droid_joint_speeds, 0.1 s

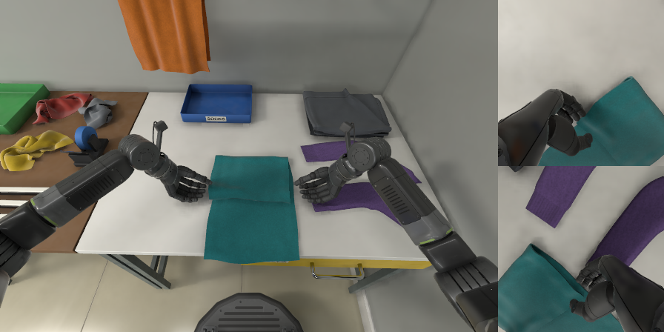R joints 24 34 -27 97 58 -86 113, 447 -157 853, 2 86 -51, 15 -50 -85, 31, tips 15 24 124, 21 70 125, 4 70 125, -12 70 122, -28 72 109. L joints 39 43 -54 96 70 -71 122, 449 134 853, 0 -86 -50, -16 -50 85, 32, tips 15 -23 124, 21 -70 125, 4 -70 125, -12 -71 121, -28 -72 109. Torso joints 354. Base. Head 0 52. Camera 71 0 1438, 61 0 -79, 0 -100 0

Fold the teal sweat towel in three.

[-0.42, 0.33, 0.20, 0.68, -0.26, 0.29, 0.16, 0.67, 0.000, 0.000, 0.000, 0.000, 0.000, 0.000, 0.000, 0.000, 0.000, 0.000, 0.000, 0.000, 0.000, 0.000, 0.000, -0.27, 0.45, 0.09, 0.72, -0.50, 0.32, 0.34, 0.67, 0.000, 0.000, 0.000, 0.000, 0.000, 0.000, 0.000, 0.000, 0.000, 0.000, 0.000, 0.000, 0.000, 0.000, 0.000, 0.000, 0.000, 0.000, 0.00, 0.00, 0.00]
